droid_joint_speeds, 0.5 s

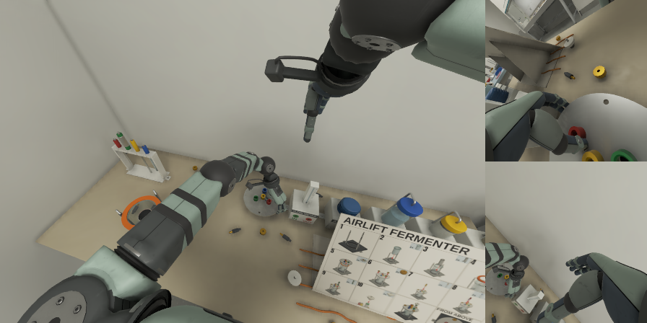R joints 158 8 68 88 74 -32 -11, 458 -24 512, 0 0 -100, 100 0 0, 81, tips 13 -10 103, 18 89 104, 3 90 105, -11 90 102. L joints 89 -12 -2 38 -49 -49 -70, 527 1 39, 7 12 -99, 49 86 13, 56, tips 13 -6 105, 21 -74 106, 5 -75 105, -8 -36 47. Torso joints 744. Base. Camera 134 22 716, 65 19 -73, 28 -96 0

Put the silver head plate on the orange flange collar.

[0.00, 0.00, 0.00, 0.00, 0.00, 0.00, 0.00, 0.00, 0.000, 0.000, 0.000, 0.000, 0.000, 0.000, 0.000, 0.000, 0.000, 0.000, 0.000, 0.000, 0.40, -0.03, -0.02, 0.34, -0.17, 0.04, 0.12, 0.49, 0.000, 0.000, 0.000, 0.000, 0.000, 0.000, 0.000, 0.000, 0.000, 0.000, 0.000, 0.000, 0.000, 0.000, 0.000, 0.000]
